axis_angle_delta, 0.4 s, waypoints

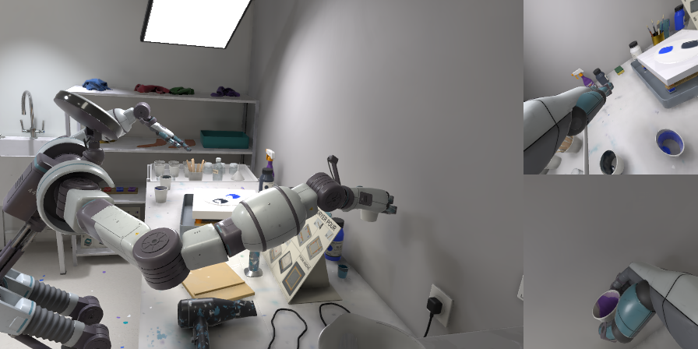R 876 -700 1161, 67 60 -43, 67 -74 1, 55, tips 21 19 153, 30 95 154, 5 93 154. L 598 536 1031, 1 0 -100, -97 25 -1, 35, tips 73 -128 92, 38 -177 119, 6 -190 126. Base. Camera -20 -1553 1560, 49 83 -27, 87 -49 8

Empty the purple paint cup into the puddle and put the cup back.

right position: -1.6 10.1 0.3; rotation: 0.01 -0.06 1.00 4.4; gripper: 3.9; thumb: 0.1 0.5 0.0; index: 0.0 -0.3 0.0; middle: 0.0 -0.1 0.0
left position: 0.0 0.0 0.0; gripper: 3.5; thumb: 0.0 0.0 0.0; index: 0.0 0.0 0.0
base: 0.0 0.0 0.0
